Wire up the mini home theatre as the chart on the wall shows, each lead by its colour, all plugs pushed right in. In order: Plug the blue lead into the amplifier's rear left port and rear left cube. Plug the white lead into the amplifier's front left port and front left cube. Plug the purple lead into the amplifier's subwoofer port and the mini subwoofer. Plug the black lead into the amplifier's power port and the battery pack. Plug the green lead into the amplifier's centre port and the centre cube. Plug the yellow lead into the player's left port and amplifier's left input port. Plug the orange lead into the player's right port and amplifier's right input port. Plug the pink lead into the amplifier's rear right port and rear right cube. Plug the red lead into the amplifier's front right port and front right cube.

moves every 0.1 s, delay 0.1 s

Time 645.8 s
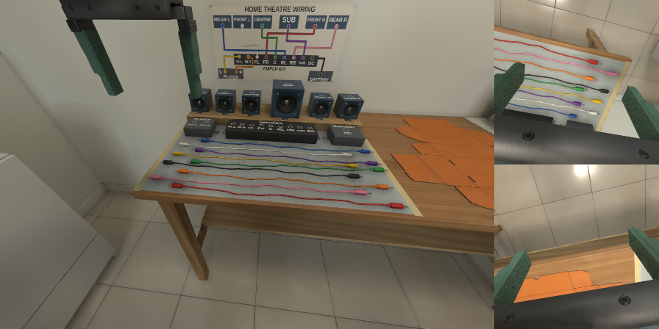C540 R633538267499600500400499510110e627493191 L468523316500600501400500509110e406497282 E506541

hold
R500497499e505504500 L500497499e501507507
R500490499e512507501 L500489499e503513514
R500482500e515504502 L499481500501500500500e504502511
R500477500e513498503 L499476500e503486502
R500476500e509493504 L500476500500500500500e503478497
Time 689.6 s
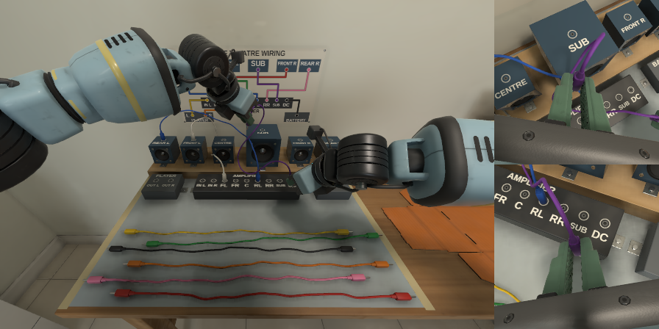C536 R530584343471573562585489552011e616529277 L503553375538573557577509437011e424524293 E500537

R495508509509508513500 L514512519508492487500
R497506506507507510500 L509509513507493489500
R499503503505505507500 L505507507505496492500
R500501502503503504500 L502504503502498496500
hold
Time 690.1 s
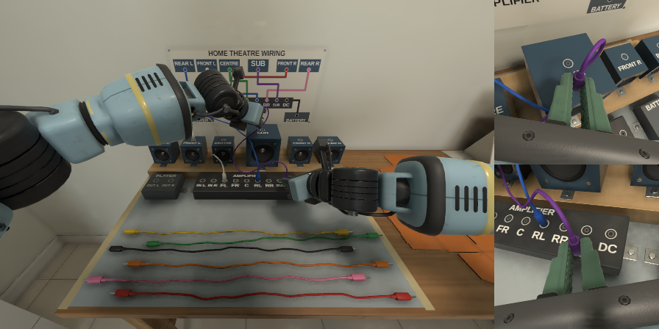C536 R528587347467558574591500541011e617541278 L509558383544558569585500447011e427531295 E500537

hold
hold
R498501510 L504501511501500500500
R497501520501500500500 L508501522
R497502524e490500508 L510503527501500499500
R498502522501500500500e489498508 L509504525
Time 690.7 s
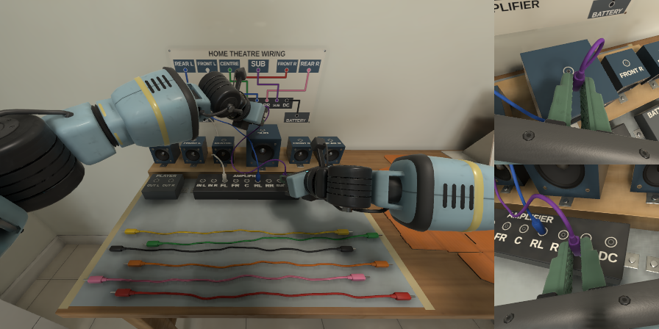C536 R527587351467557575591500540011e616542279 L511558388544557570585500447011e432533296 E500537

R498503515501500500500 L505505516
R498504507 L502505508
R500506502 L501508503
R500506501 L500507501
L500505500
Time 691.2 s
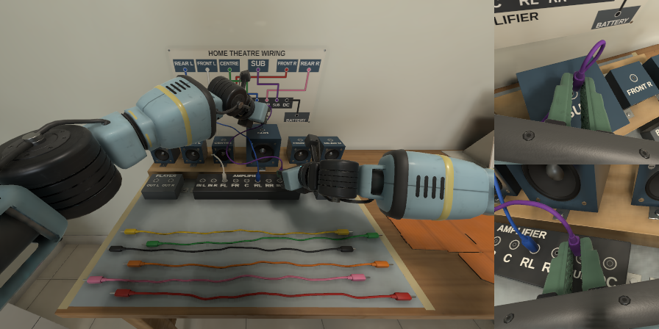C536 R526589358467556576591500541011e612543282 L514561396544556570585499447011e442537296 E500537

R500501500
hold
hold
R500502500 L500502500
R500504500 L501504500
R500505500 L501505500
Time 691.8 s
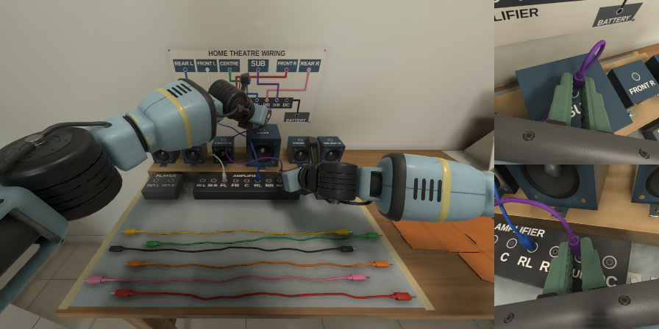C536 R526591358467556576591500540011e612544282 L514562396544556570585500447011e442537296 E500537

R500506500 L500506500
R500511500 L500511500
R500516500 L500516500500500500500
R500519500e498507501 L501520500
R500521500 L501521501
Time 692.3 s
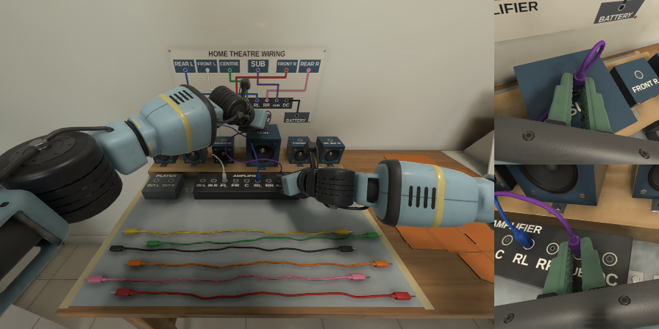C536 R526593359466555577591500540011e612547282 L514565396544554571585500447011e441539297 E500537

R500519500 L501520501
R500516500 L501519501
R500510500 L501512501
R500504500 L501506501
R500501500 L501504501
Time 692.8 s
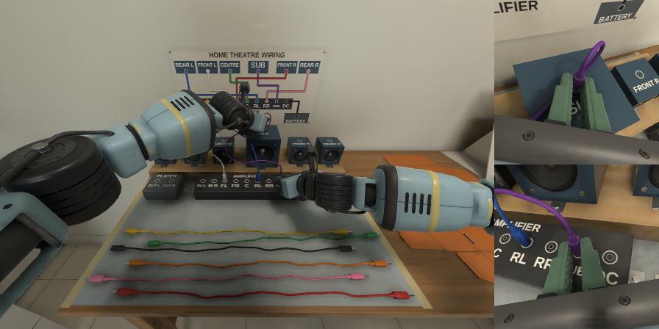C536 R526595359466554577592500540011e612548283 L514566396545553572585500447011e441540297 E500537

R500500500 L500502501
hold
hold
hold
R500501499 L500498500
L501494500
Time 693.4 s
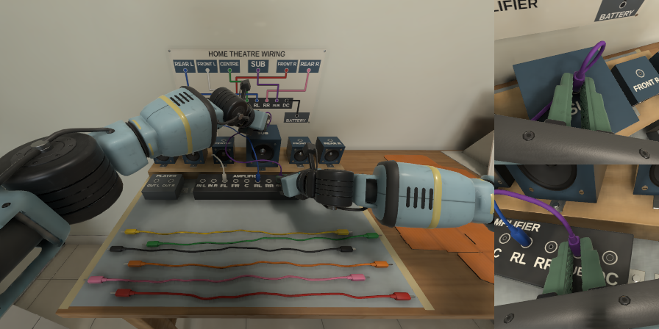C536 R526595359466556576591500540011e612547282 L514566396544555571585500447011e441539297 E500537

R500502499 L501490500
L501487500500499499500
L501491500500493499500
L500498501500487500500
L501498500500485501500
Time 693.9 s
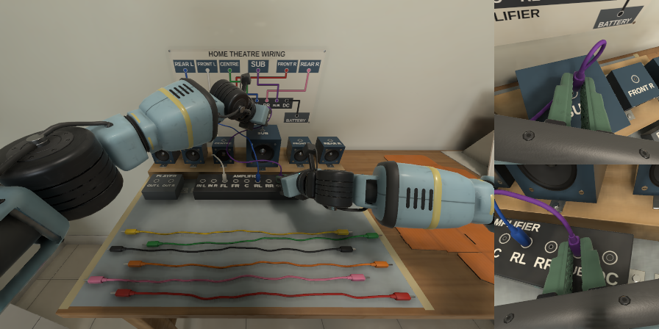C536 R526595359467556576592500540011e612547282 L514562396541556572587499451011e443537296 E500537

L500499500500484501500
L500502500500484500500
L500504500500484500500
L500504500500484500500
L500503500500485501500
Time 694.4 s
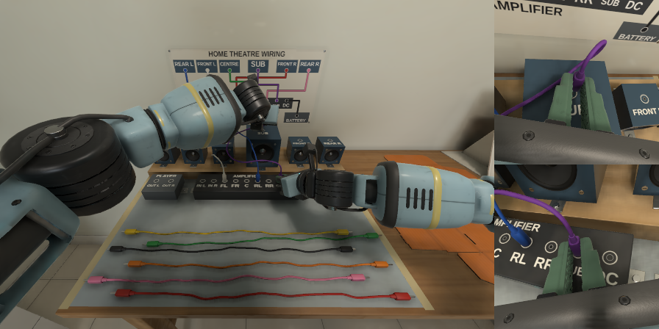C536 R526595359467556576591500540011e612547282 L514562396518555581598499479011e451533295 E500537

L500502500500490501500
hold
hold
hold
L501502501
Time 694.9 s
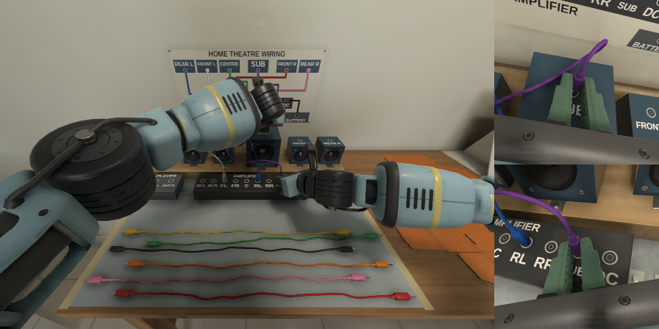C536 R526595359467556576591500540011e612547282 L514563396505555583600500494011e458534294 E500537

L501504501
L501506501
L501509501
L501515501
L501519501
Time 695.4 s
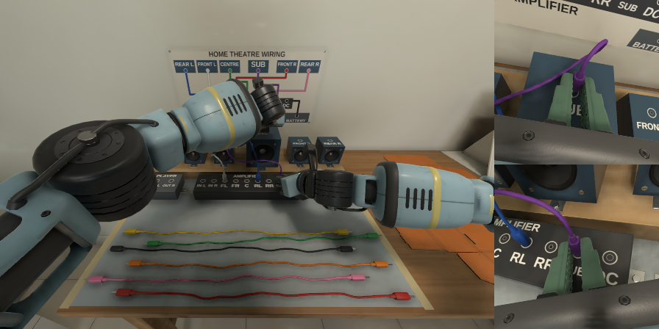C536 R526595359467556576592500540011e612547282 L514564396505555584600500494011e459534294 E500537

L501521501
L501524501
L501520501
hold
L501513501
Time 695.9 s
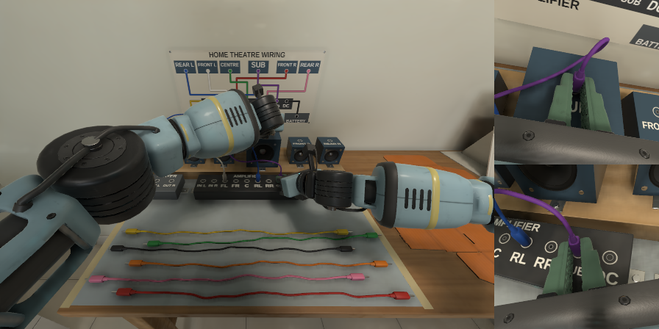C536 R526595359467555576592499540011e612547283 L514566397506552585600500493011e458536295 E500537

L501507501
L501505501
L501503501
hold
hold
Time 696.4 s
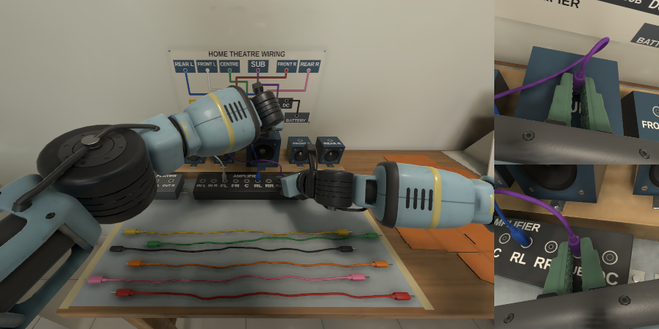C536 R526595359467556576592500540011e612547282 L514566396505554584600500494011e458536294 E500537

L501501500
L501499500
hold
hold
R500501500499500500510 L501499500499500499510
R500500500499500500508 L501499500499500499508
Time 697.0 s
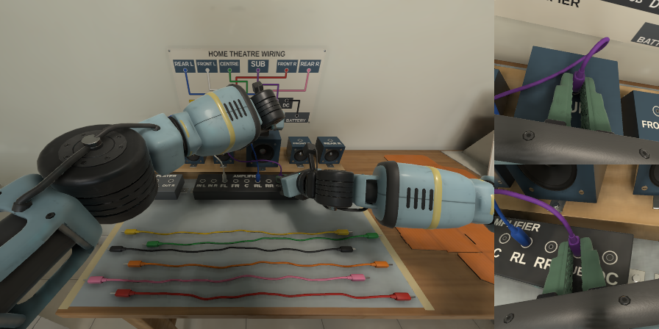C536 R526595359467556576591500540011e612547282 L514566396505555583600500494011e459535294 E500537

L501500500
R500499499 L500500500
R501499499 L499498496
R502498498 L498494490e485488502
R502496495 L495489481
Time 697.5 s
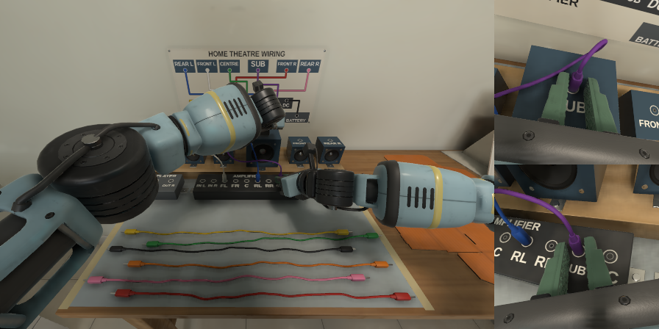C536 R526595358467556576591500540019e612546282 L514565395506556583600499494019e458535294 E500537

R503495493500499499500e504493497 L490485472500501501500
R504493490497496495500 L485483466496505505500
R505492488493493490504 L480485462491509510504
R507490485491492487500 L477487460489511512500
R509489482491492487500 L474489460489511512500
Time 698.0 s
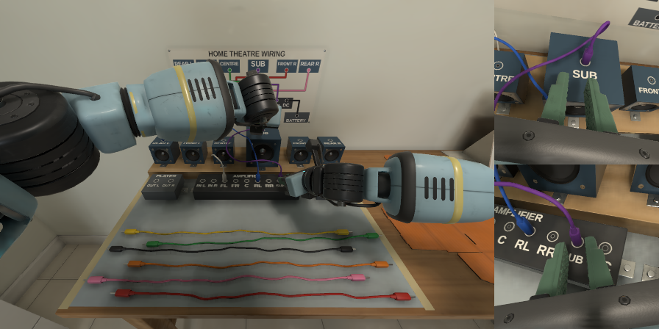C536 R529591354467562571589495546023e614540280 L508558380507561579599506487023e440523294 E500537

R510489479491492487500e502471493 L471493461488511512500
R511489478491492487500e502472492 L469497463488511512500
R512489477491492487500e504478491 L467501465488511512500
R513491475491492487500e503481491 L465505467488511512500e469491489
R514492475491492487500e503483491 L465508468488511512500e469493488
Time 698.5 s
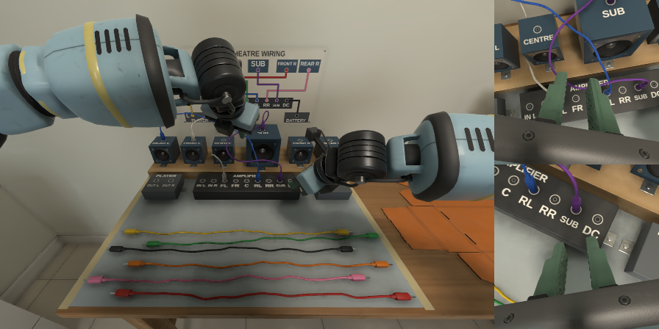C536 R535585342475580555578482561023e615525276 L492555359506578563591522464023e420514289 E500537

R514493475491491487500e502485492 L464510469489511512500e471497489
R515495475491492487500 L463513471488511512500e474500490
R516496476491492487500 L463513473488511512500
R516499476491492487500 L463515473489511512500
R517501476491492487500e502498497 L463516474489511512500
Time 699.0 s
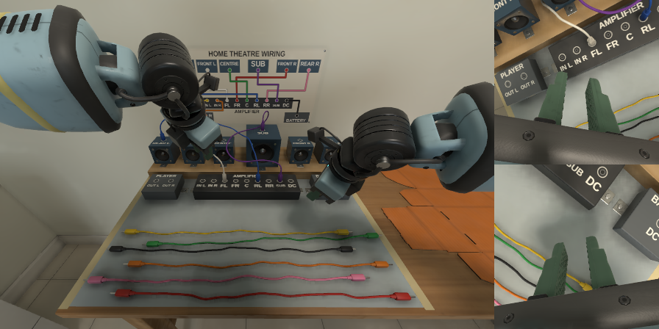C536 R543582328489592538561476575023e617517272 L472561342498590544575530441023e405513282 E500537

R517503476491492487500e503504499 L463517475488511512500
R517504477491492487500 L464518475488511513500
R517506479492492487500 L464519476489511512500
R517509479492492487500 L464519476489510512500e483504490
R516512480491492487500 L464520477489510512500e485503490
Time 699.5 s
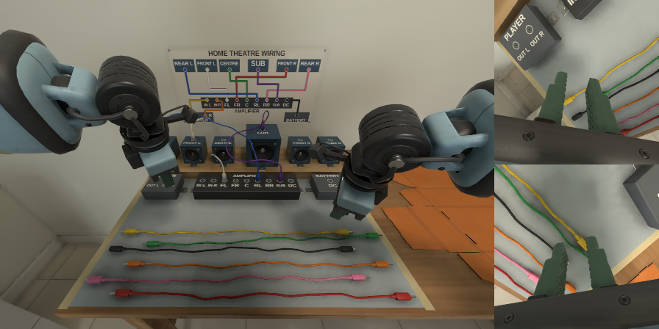C536 R553583315508597522542476587023e618517271 L452570328485595527553531421023e392516277 E500537

R514515483491492487500 L465520477489511512500
R511518487491492487500 L465522477488511512500
R508519490491492487500 L466524478489510512500
R505518494492492487500 L468527480489510512500
R503515497492492487500 L470528481489510512500
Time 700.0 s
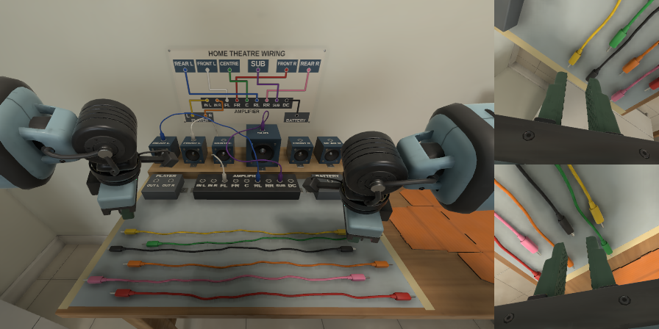C536 R560592307530595509523484596023e613517275 L433582315467594511529522407023e384520271 E500537

R501512498491492487500 L476528484489510512500
R500510499491492487500 L483527489489511512500e506506508
R500507500492492487500 L491521494489511512500
R500504501493492489500 L497513498490509510500
R500501500495495493500 L500506500494506506500
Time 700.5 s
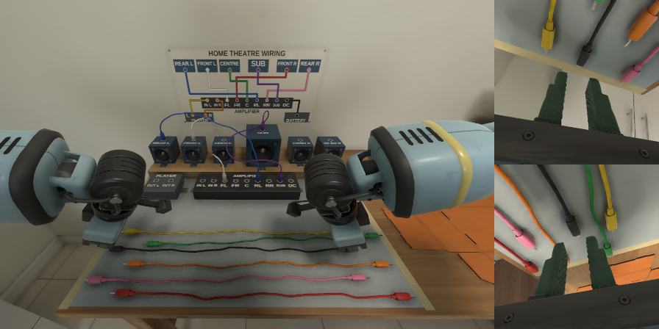C536 R561598306552585501505496600023e600519284 L421597307448585501506505400023e385525274 E500537

R500500500 L500502500
hold
hold
R501506500500499500500 L500506500
R502512499500498500500e500502501 L500512500500501500500
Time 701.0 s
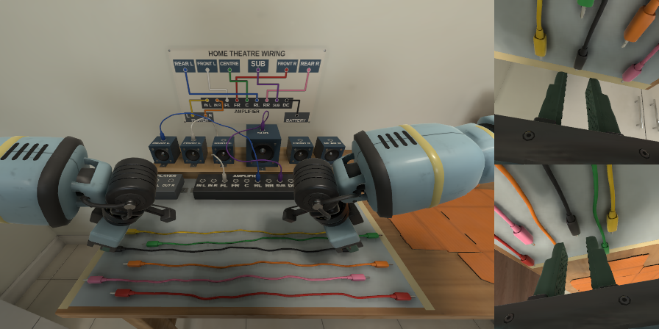C536 R561598306557582500500500600023e596519286 L421598307443582499501500400023e387525276 E500537

R502513500 L500513500
R501511500 L500511499
R500509500 L500509500
R500507500 L500507500
R500505500 L500505500
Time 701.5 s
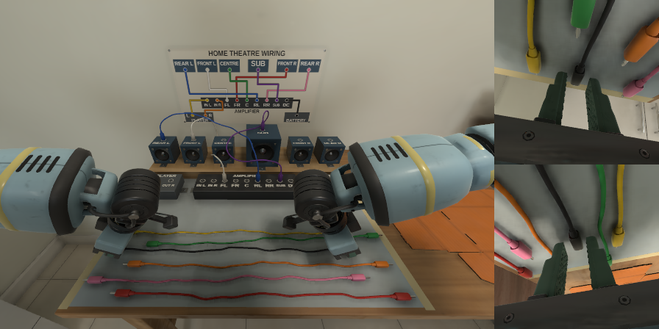C536 R562604306557582501499500600023e596522287 L421604307443582500500499400023e388528278 E500537

hold
hold
R500500500500500500477 L500500500500500500477
hold
hold
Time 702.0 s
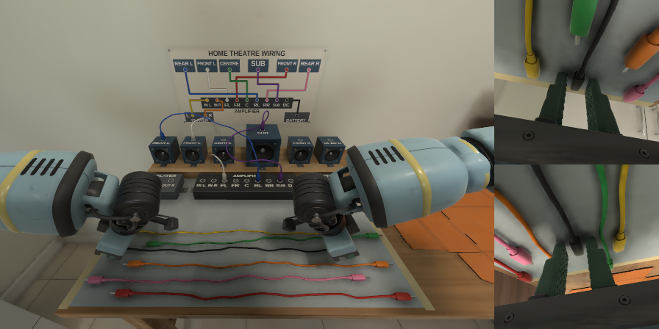C536 R562605306557582501499500600014e595523287 L421605307443582500500499400015e388529278 E500537

hold
L501499500
R500499500 L502495500
R499497500501501501500 L503489500501499499500
R499493500503503506500 L509480501504496495500
R499490500506506511500 L516473502508492490500
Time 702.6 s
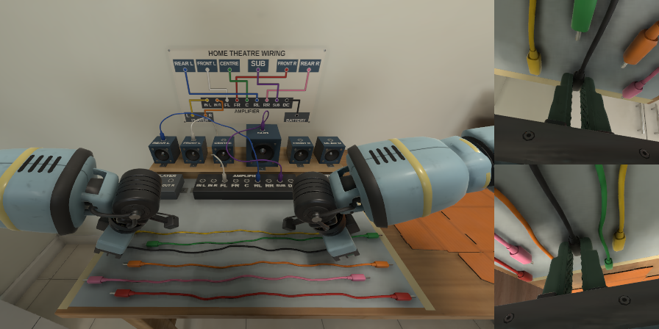C536 R561605306557582501499500600011e596522287 L421603307444583500500500400011e388528277 E500537

R499487500508508514500 L524469503510490488500
R498485501508508514500 L531469505510490487500e503485497
R498482503507508514500 L537473507509490487500e507485501
R498479503507508514500 L540479508509490487500e512488505
R498475505507507514500 L542484509509490487500
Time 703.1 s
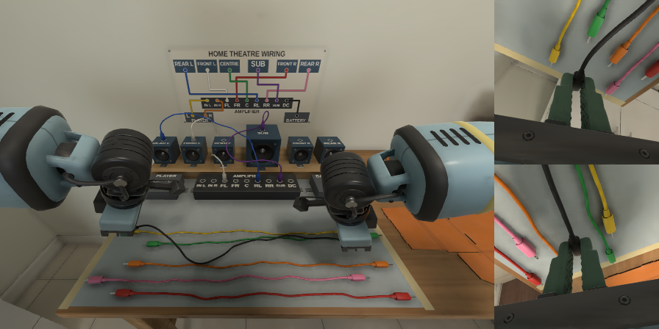C536 R560597307536593506514488598011e609519279 L436588310462592507520515403011e388521275 E500537

R499474507508507513500 L544487510510490487500
R503476511508508513500e525507480 L545490510510490487500
R508478515507508514500e526512479 L546492511510490487500
R513483518507508514500 L546493511510490487500
R515487520508508513500 L546494511510490487500
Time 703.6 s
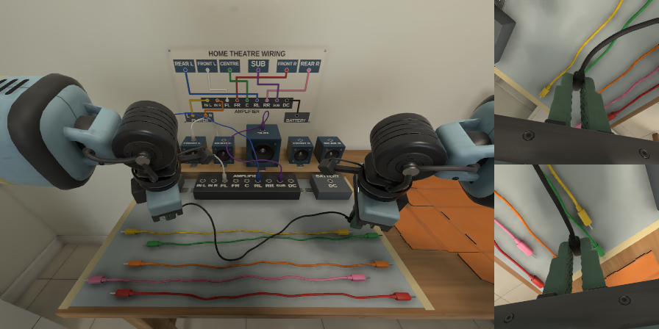C536 R561584312512598516533481593011e623521267 L461581315483597520543525413011e397518281 E500537

R517490520508508513500 L545495511510491487500
R518491521508508514500 L545496511509491487500e524497510
R518494522508507514500 L546496511509490487500
R517496523508507513500 L547496512510490487500
R515499524508508513500 L546497512510490487500
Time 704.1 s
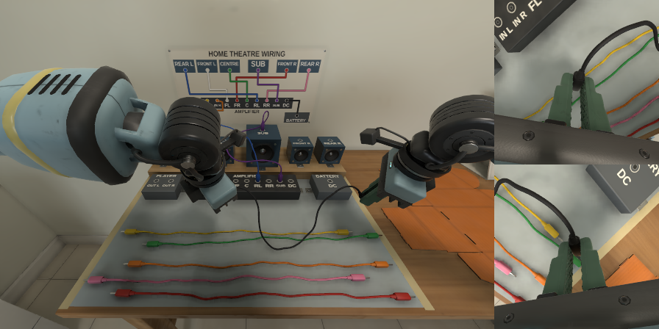C536 R570579323489595530551479583011e634528255 L486578321501593536564527428011e410517287 E500537

R512502525508508513500 L545498513510490487500
R507506526508508514500 L545499514510490487500
R504509526508508514500 L545501516510490487500e534504507
R500512524508508513500 L545503518510490487500
R497513520508508513500e502507498 L543505520510490487500
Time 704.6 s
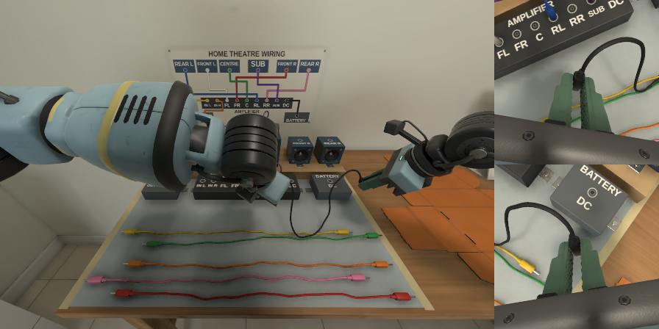C536 R575580337472584546568484572011e638535250 L511577329514583554582521447011e428520292 E500537

R495512517508507514500e503508497 L540508523510490487500
R494510514508507514500 L537512525511490488500
R494509510508508514500 L530516526511490488500
R495507507508508513500 L521516525510490488500
R496505504506506510500 L512514520508492490500
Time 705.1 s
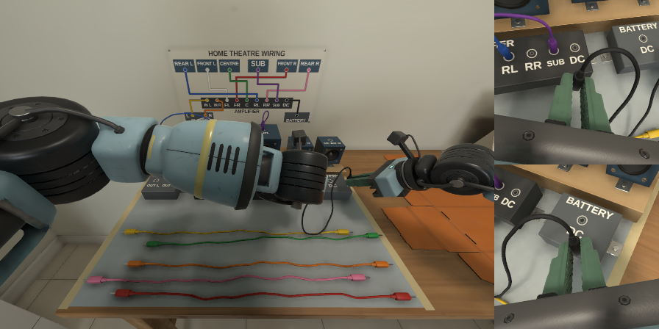C536 R572587346460567562581494559011e639540249 L533582342520567572594508467011e447529295 E500537

R497503503504504508500 L505509512506494492500
L501504506
R500500500501500501500
hold
L499501500
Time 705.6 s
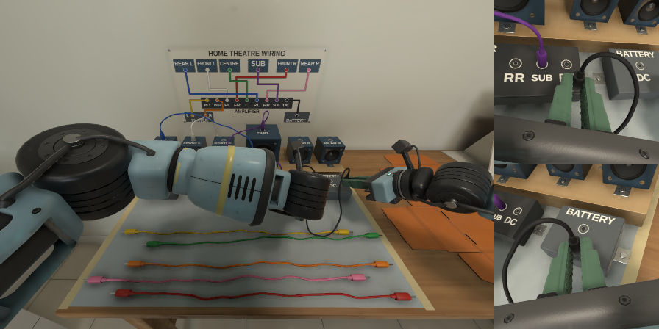C536 R571588348456558569585500553011e640543248 L536587348520558579597499476011e451536295 E500537

hold
hold
hold
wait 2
R496501510 L499501511501500500500
R492501520501500501500 L499502522502500500500
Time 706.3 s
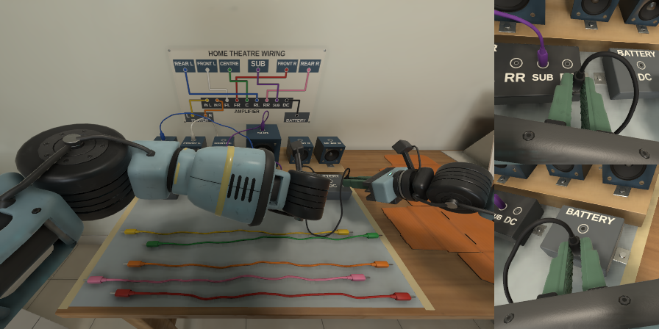C536 R571588348456558569585500553011e640543248 L536587348520558579597499476011e451536295 E500537

R490502524502501501500 L500503527502500499500
R492502522e490498518 L500504525502500499500
R495503514 L500505516
R497504507 L500506507
R499507502 L500508502
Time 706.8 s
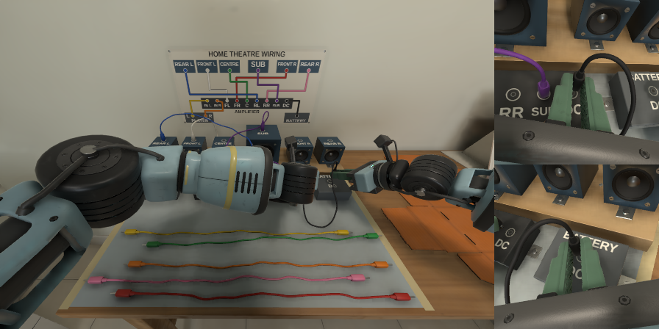C536 R567590358456556570585500553011e635543257 L536589360520555581597500476011e453540295 E500537

R500506501 L500508501
R500504500 L500505500
hold
hold
hold
hold
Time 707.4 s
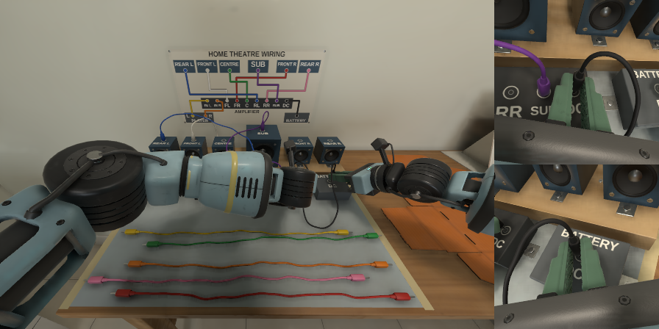C536 R567592359456556571585500553011e635544258 L536592360521555581597500476011e453542296 E500537

hold
L501500500
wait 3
R501502500 L500501500
R501504501 L500503500
R501505501 L500505500
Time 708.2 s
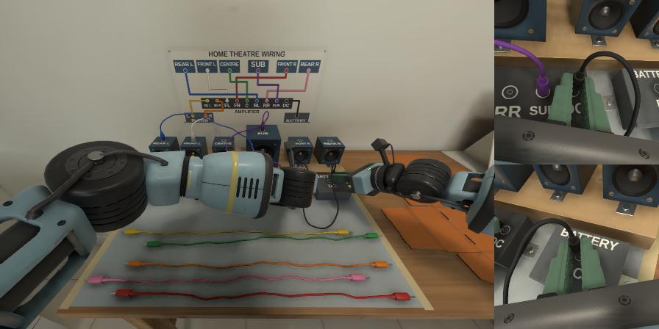C536 R567593359456556571585500552011e635544258 L536592360521555581597500476011e453542295 E500537

R500506500 L500506500
R501509500 L500509500
R501513500 L500513500e503504500
R501517500 L500517500
R501520500 L500519500
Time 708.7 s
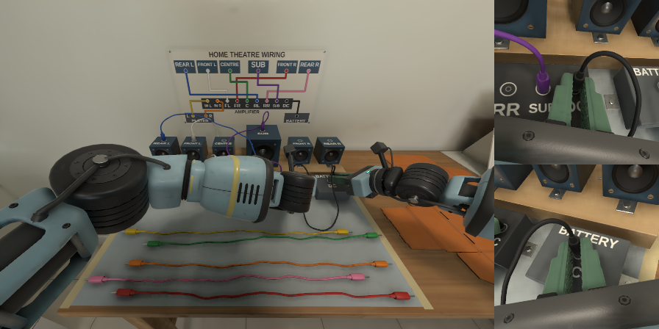C536 R567594359456554572585500553011e635546259 L536594361521553582597500476011e454543296 E500537

R501519500 L500516500
R501515500 L500515500
R501509500496500499500 L500509500
R501502500 L500502500
R501500500e500492500 L500500500
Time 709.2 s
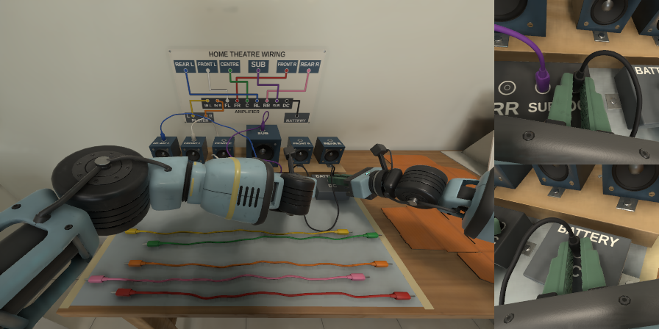C536 R567595359455554571585500553011e635547258 L536595360521553582597500476011e454544296 E500537

R501499500 L500499500
R501498500
L500498500
hold
hold
R501499499501500500510 L500498500501500500510
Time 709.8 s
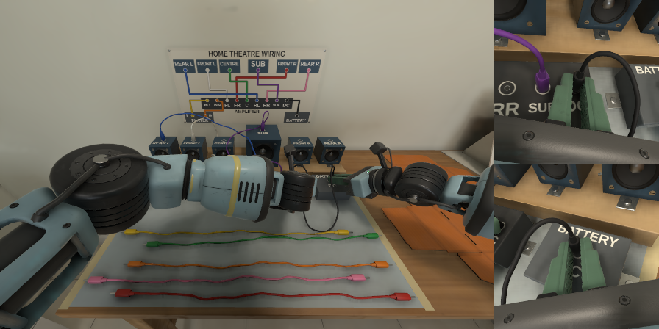C536 R567595359456556570585501553011e635545258 L536595360520556581597500476011e454543295 E500537

R501500499501500500508 L500498500501500500508
hold
L499501499
R500500500 L499500497
R501499498 L498497495
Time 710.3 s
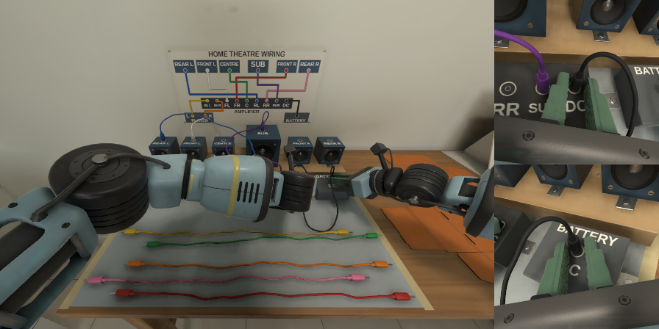C536 R567595359456555571585500553019e635545258 L536595360520555581597500476019e453543295 E500537

R502498496 L496493490
R503496495499499499500 L494491484499500501500
R504495493496497494500 L489488479496504505500
R505494491494494489504 L484486475492508509504e480472500
R506492489493493487500e500492500 L479486472490509512500e478470498
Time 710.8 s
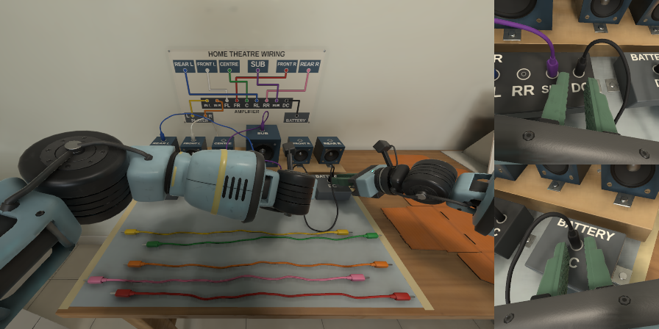C536 R569593356457560567583497556019e636543257 L532590352521559578596504472020e448539296 E500537

R508491487493492486500e500485500 L475487471490509513500e476474497
R509490485492492486500 L472489471489510513500e473477496
R509489483492493487500 L470491472489510512500e474479495
R509492480492493487500 L467495474489509513500e473482494
R510489480493492487500 L465494478490509513500e474483493
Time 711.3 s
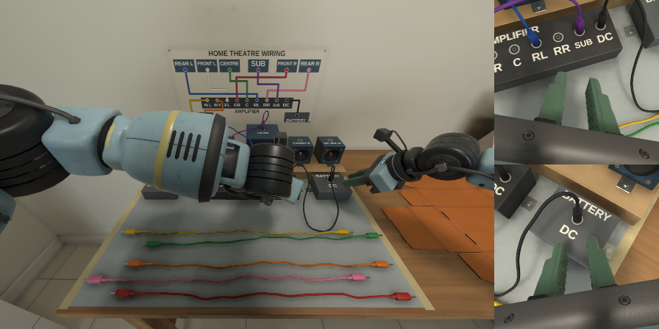C536 R574588347467579552572485568023e636536256 L517583336517577561587518453023e435524294 E500537

R510491479492492486500 L464497480490510513500
R510491479492492486500 L462499481489510512500
R509492479493493487500 L461500483489509512500
R508494478493493487500 L461500485490509513500
R507497477492492486500 L461501486490509513500
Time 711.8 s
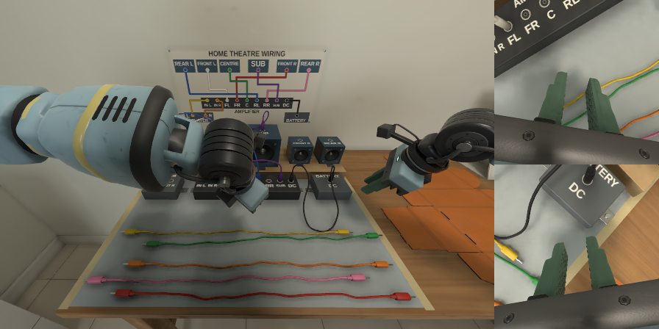C536 R580583336482591537556479580023e636531254 L497582326507590543572526435023e420518290 E500537

R505499476492492486500e497489501 L460502487489509513500e479494491
R503502476492493486500 L459503488489509513500e480495491
R502504476492493486500 L460503489490509512500e482498492
R500509478493493487500e496502508 L460505489490509512500e482500492
R499513480493492487500e495504511 L460505490490509512500e484500492
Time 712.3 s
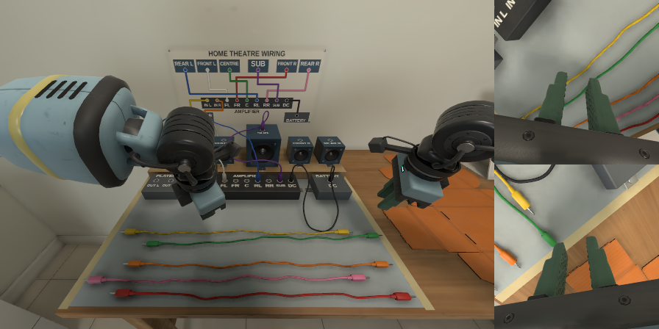C536 R582583323503597522537478590023e635526254 L475583319491596525553526419023e408516285 E500537

R499516484492492486500 L461505491490509513500
R498517488492493486500 L461507490490510513500
R499518492492493487500 L461510490490509512500
R500517495493492487500 L463513491490509512500
R500515498493492486500 L468516492490509513500
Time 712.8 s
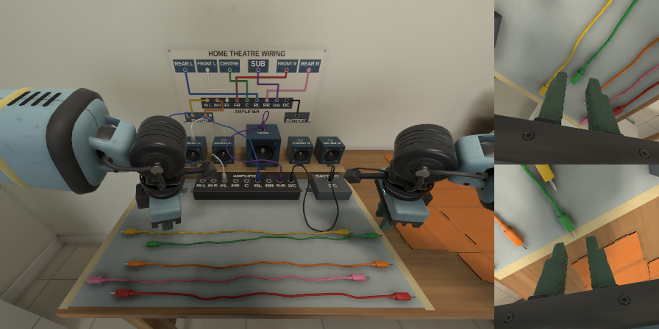C536 R582592315526596511519484597023e629526262 L453587313472595510532519407023e399517281 E500537

R499512499493493486500 L474518494490509513500
R499509500493493487500 L482519496490509512500e509505507
R500508500492492487500 L489518498490509512500
R500505500492492486500 L496512499491509512500
R500503500493493487500 L499508500491508511500
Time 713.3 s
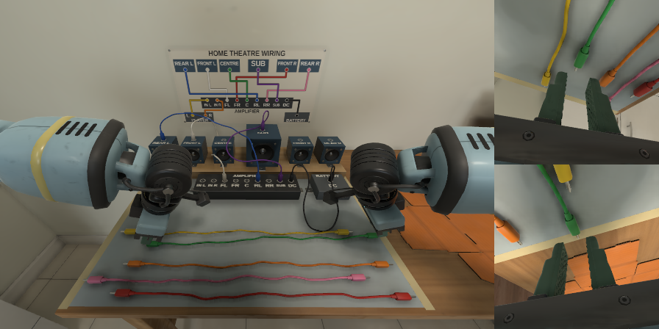C536 R582598315549587504501495600023e619526274 L442597310451587499512505401023e401521284 E500537

R500501500496496492500 L500504500495505507500
hold
hold
L500499500500500500500
hold
